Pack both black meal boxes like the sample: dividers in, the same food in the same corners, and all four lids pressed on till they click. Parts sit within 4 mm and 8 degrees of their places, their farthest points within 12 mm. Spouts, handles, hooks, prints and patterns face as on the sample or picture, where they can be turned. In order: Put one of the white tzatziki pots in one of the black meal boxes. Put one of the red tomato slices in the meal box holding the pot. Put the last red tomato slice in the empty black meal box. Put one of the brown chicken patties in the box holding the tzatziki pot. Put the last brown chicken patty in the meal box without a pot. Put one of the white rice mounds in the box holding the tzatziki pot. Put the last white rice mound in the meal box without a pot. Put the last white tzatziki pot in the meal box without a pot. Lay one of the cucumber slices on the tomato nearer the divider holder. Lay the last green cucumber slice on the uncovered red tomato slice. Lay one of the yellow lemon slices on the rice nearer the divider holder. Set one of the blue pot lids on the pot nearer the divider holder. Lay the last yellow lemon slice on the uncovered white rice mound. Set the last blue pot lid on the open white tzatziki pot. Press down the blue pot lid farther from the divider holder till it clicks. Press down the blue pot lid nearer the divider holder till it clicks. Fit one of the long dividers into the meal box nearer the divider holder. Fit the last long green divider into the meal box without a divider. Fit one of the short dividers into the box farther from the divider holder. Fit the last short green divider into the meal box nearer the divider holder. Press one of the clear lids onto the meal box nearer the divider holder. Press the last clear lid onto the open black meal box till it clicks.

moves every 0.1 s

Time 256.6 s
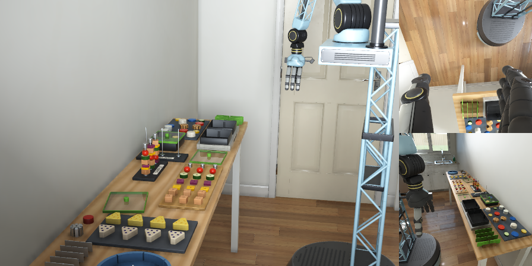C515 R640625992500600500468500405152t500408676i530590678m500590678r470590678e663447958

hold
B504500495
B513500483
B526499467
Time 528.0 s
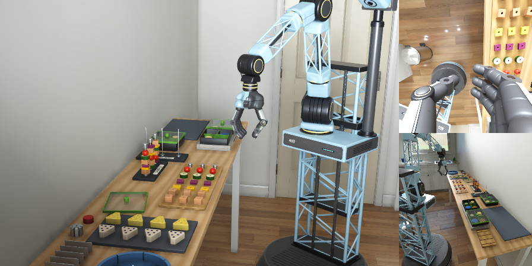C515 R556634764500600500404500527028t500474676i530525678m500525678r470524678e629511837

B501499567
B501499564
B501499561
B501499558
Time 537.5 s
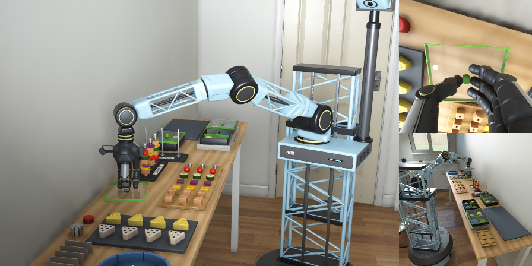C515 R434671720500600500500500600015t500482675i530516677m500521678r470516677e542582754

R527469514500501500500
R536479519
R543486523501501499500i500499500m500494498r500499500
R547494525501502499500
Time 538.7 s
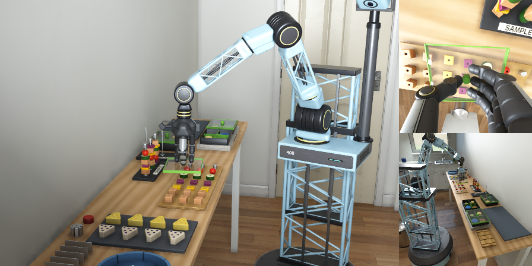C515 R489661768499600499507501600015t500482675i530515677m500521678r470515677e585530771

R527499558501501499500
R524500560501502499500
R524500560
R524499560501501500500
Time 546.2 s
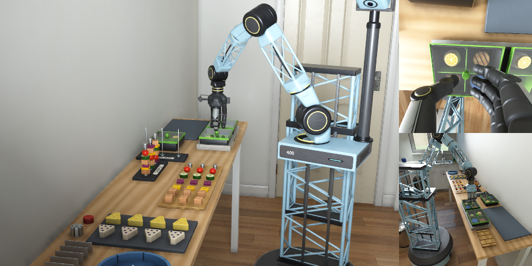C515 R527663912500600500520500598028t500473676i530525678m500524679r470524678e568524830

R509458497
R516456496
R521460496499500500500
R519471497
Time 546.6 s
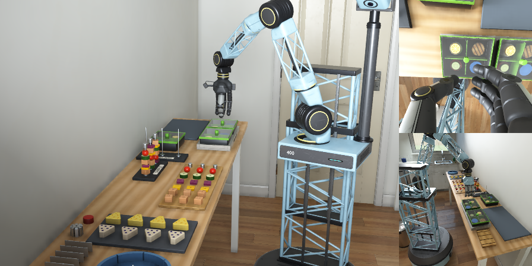C515 R534645910499600500520500598028t500473676i530525678m500524679r470524678e585516827

R513481498
R506491498
hold
R500500500
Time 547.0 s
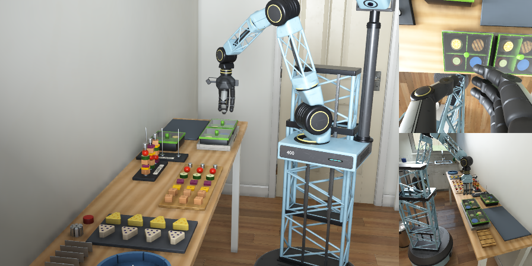C515 R536642910500600500520500598028t500473676i530525678m500524679r470524678e591513827

hold
hold
hold
hold
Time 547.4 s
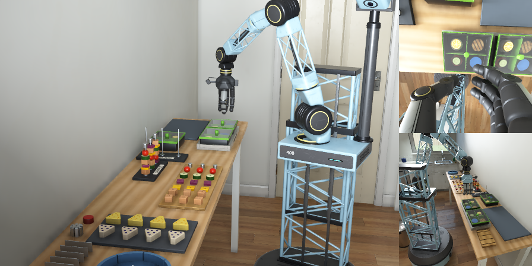C515 R536642910500600500520500598028t500473676i530525678m500524679r470524678e591514827

hold
hold
hold
hold
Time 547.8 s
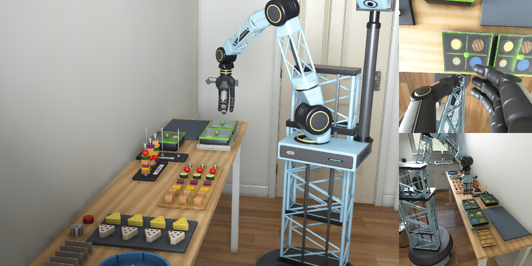C515 R536642910500600500520500598028t500473676i530525678m500524679r470524678e591514827

done
